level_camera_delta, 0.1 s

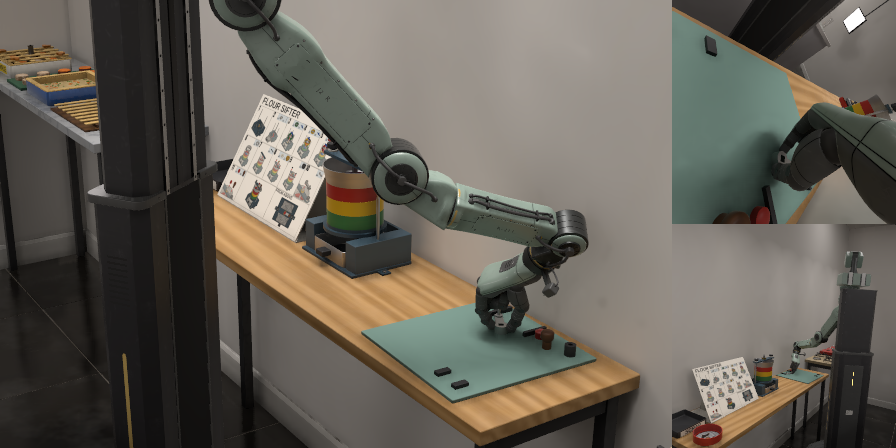R 324 938 1967, 11 95 29, -93 0 36, 7, tips 20 38 148, 21 76 150, 8 53 80, -14 49 71. Base. Camera 966, 0 35 94, 100 0 0

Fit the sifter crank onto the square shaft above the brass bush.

R497482504500501500493t502526491i504474491m500500497r500501497
